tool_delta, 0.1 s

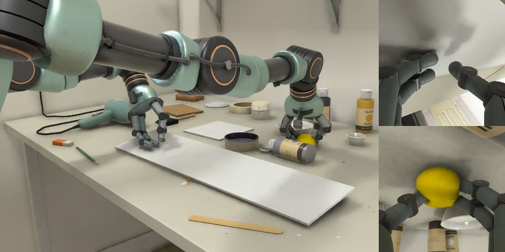R 284 317 1048, 18 87 46, -93 -1 37, 31, tips 0 -25 143, 12 23 145, -12 22 144. L -96 299 1026, 30 78 -55, 75 -55 -37, 14, tips 0 17 145, 12 -12 145, -12 -16 147. Camera 340, -1 25 97, 100 4 0

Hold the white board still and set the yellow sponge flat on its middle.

R500500500500500500482t500505500i500492500m500493500 L500499501500500500504t500500500i500492503m500500500
